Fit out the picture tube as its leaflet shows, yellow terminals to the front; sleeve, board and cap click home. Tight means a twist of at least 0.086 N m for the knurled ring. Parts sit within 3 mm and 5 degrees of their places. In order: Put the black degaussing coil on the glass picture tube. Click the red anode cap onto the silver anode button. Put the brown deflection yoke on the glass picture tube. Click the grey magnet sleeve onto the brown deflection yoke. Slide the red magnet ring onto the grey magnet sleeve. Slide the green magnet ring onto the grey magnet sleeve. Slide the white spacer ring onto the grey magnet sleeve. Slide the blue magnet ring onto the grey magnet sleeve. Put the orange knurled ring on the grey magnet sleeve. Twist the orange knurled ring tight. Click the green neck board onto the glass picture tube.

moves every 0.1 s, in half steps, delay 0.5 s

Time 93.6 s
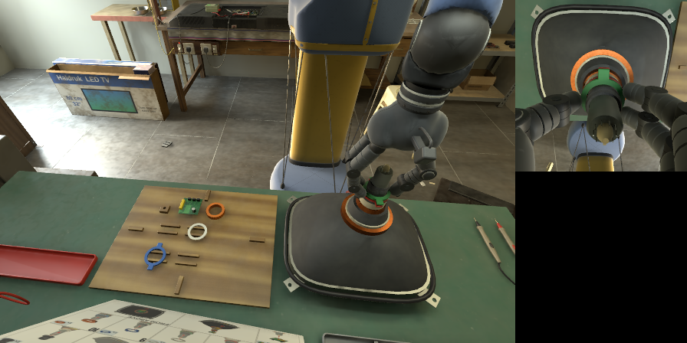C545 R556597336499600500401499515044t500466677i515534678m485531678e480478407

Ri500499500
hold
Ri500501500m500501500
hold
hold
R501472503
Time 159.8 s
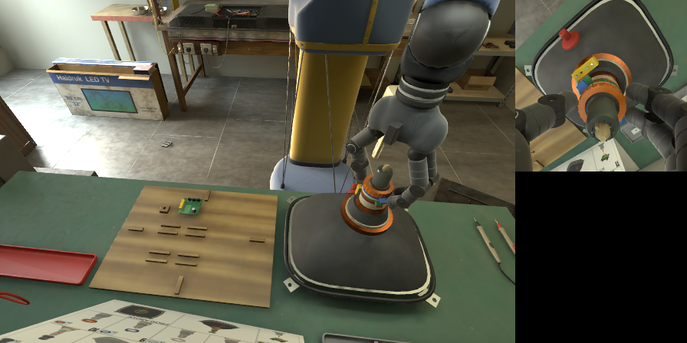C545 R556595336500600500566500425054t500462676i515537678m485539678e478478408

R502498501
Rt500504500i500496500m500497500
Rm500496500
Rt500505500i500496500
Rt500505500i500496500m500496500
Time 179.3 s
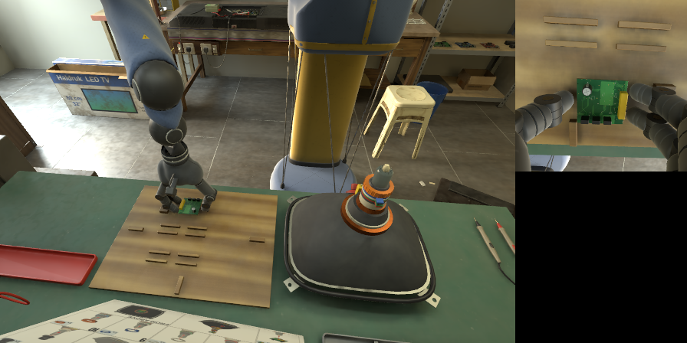C545 R450649368498600501401498512062t500457677i515542678m485542678e412508453

Rt500501500m500499500
Rt500503499i500499500m500498499
Rt500506498i500497499m500496499
Rt500507498m500495499
Ri500496499
Ri500495499
Rt500506499
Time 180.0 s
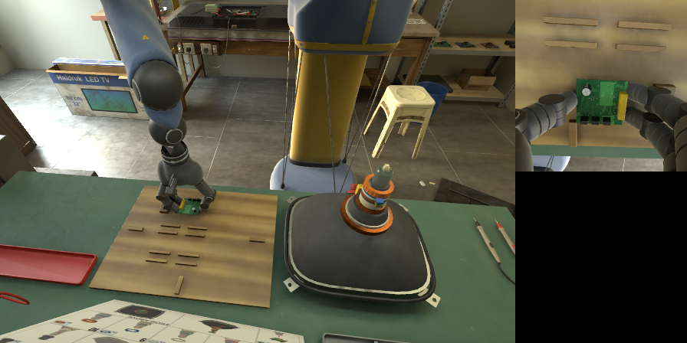C545 R450650368498600500401498512053t500461677i515537678m485537679e412508454

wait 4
R502494501
hold
hold
hold
R503484503
R506468502497500501500
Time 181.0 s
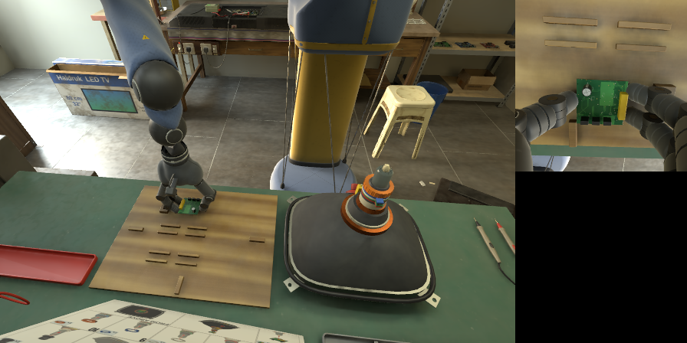C545 R450650368498600500401498512052t500462676i515537678m485537678e412508454

R518442498493504502500
R534422495488510504500e496468511
R555410487479520505500e495462515
R573414485470526507500
R582422482463532504500
R587426481458536500500
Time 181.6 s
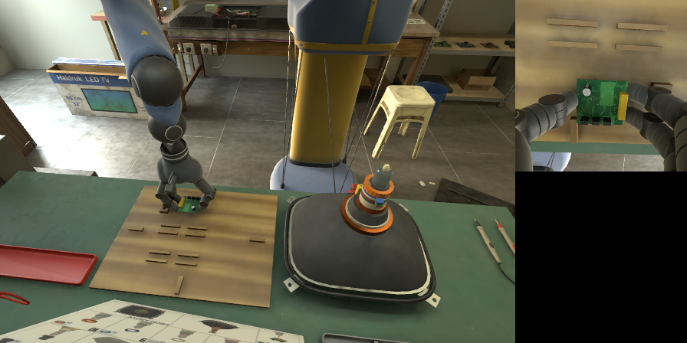C545 R450647368498600500401498512052t500462676i515537678m485537678e411507455

R588428480457538496500
R589428480457538489500e503492497
R589430480459538484500e508492490
R588428480464538477500e512492485
R588428480476540473500
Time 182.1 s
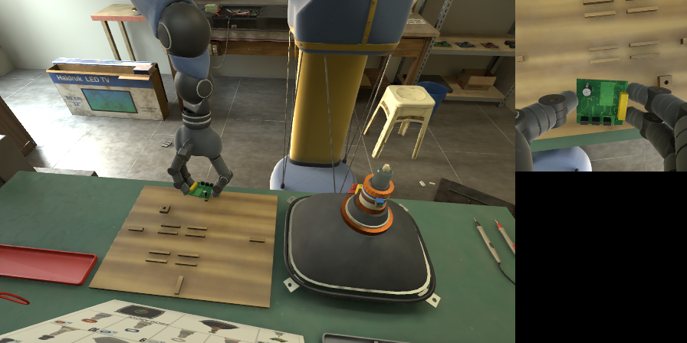C545 R464626364491597479405498531052t500462676i515537678m485537678e409499459

R588426478486540468500
R589428476495540466500
R587426475502538465500e542468458
R588424473511538468500e556458448
R588424473521540469500e566452443
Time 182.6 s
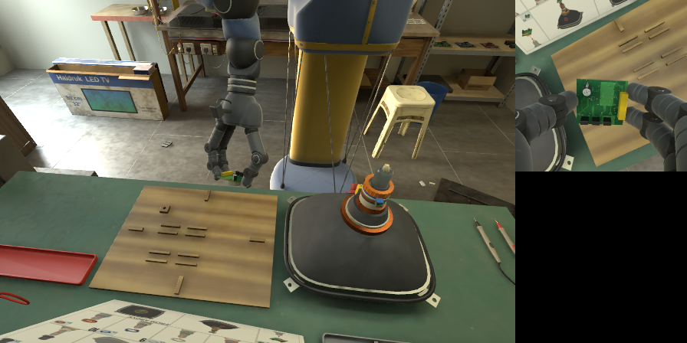C545 R487607357488585449423525559052t500462676i515537678m485537678e411495457

R592430473528540474500e582448433
R595434470533538480500e602428432
R602446468533536484500e617434426
R605456467531536490500e622460424
R609472468527532495500e627486421
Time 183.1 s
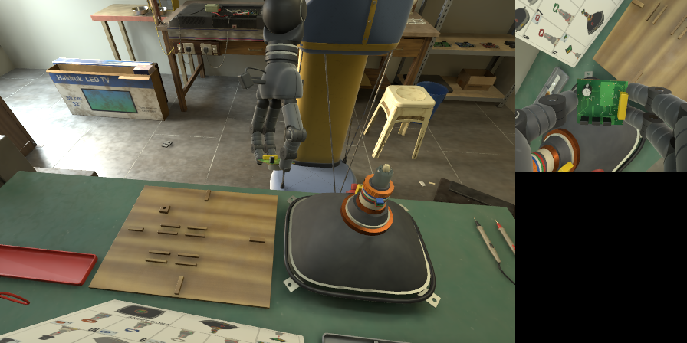C545 R509589350495586449459545580052t500462676i515537678m485537678e423486444

R606486469524528498500e629494426
R591496475515518499500e615476449
R570500480506510500500e592462473
R539498492e553472489
hold
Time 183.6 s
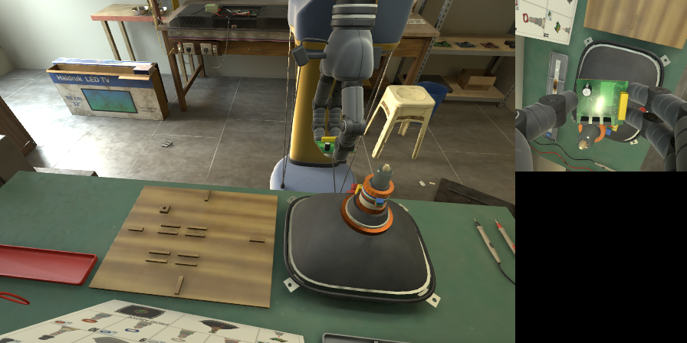C545 R535574342498597475498525597052t500462676i515537678m485537678e450471425

hold
hold
hold
hold
R506498502
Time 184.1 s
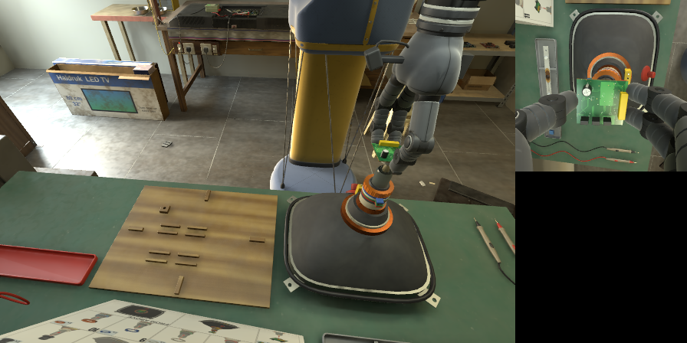C545 R555574336496599488513512598052t500462676i515537678m485537678e476464414

hold
R503498503
hold
hold
hold
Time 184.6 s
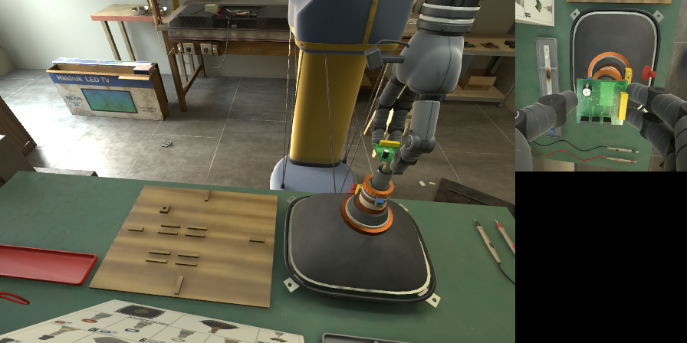C545 R555574336496599488513513598052t500462676i515537678m485537678e476464414

R502498501508500501500e523492495
R501502498517500500500e542478494
R501506496519500500500e551476492
R501510498517500500500e548484491
R500512500511500499500e531498490
R499514502
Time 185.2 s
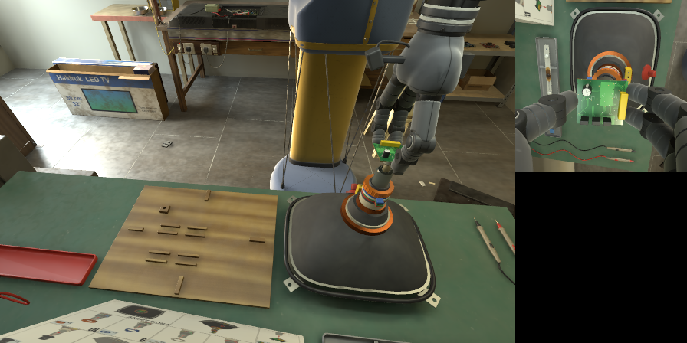C545 R555574336496599488513512598052t500462676i515537678m485537678e476464414

R501510504
hold
hold
R504498501
R502500501
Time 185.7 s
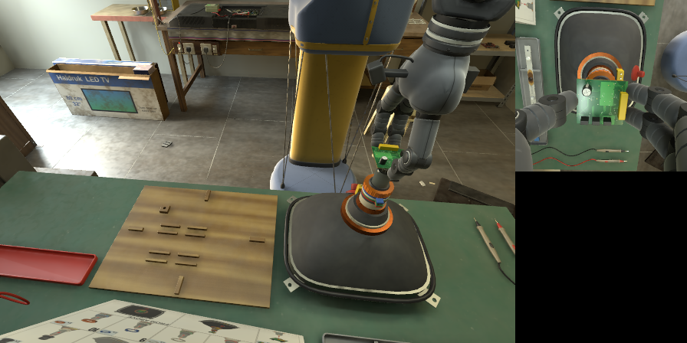C545 R555577335497600502513499599052t500462676i515537678m485537678e486458413

R501502503
R501504503
R501504503
hold
hold
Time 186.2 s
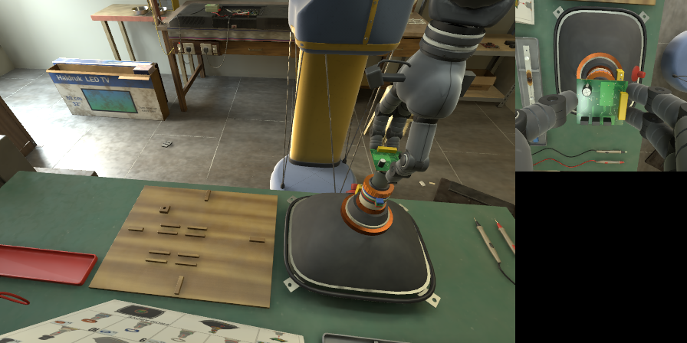C545 R555578335497600502513499599052t500462676i515537678m485537678e486459412

hold
Rt500503500i500498500m500497500
Rt500501500i500499500m500499500
Rt500499500i500502500m500502500
Rt500498500i500502500m500502500
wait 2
R504486501t500499500
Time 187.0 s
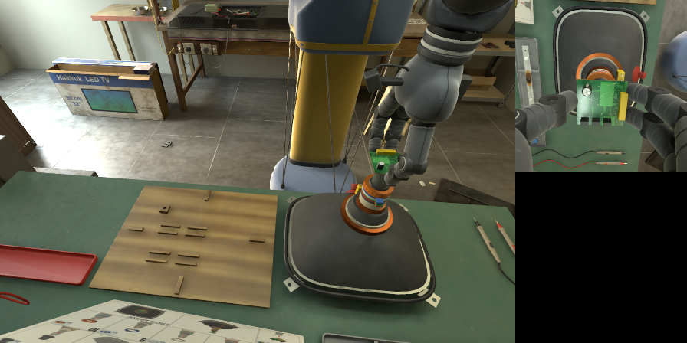C545 R555579335497600502513499599053t500462677i515537678m485537678e486460412

R504468501
R505462517
R509476541
R511492553
R510502546
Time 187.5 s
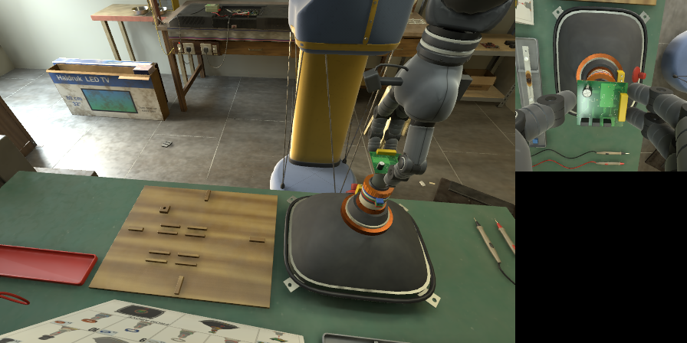C545 R554579335497600502513499599056t500460677i515539678m485539678e485460412

R507504530
R504502514502500501500
R503498503
hold
hold
